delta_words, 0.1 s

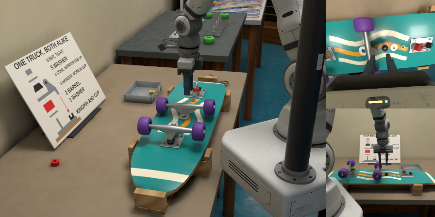R 70 516 1241, 0 100 4, 27 -4 96, 28. Base. Camera 1489, -1 43 90, 100 3 0

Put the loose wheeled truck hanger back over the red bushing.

R left 10 down 15 near 37 tipaway 4 tipright 1 B500500500
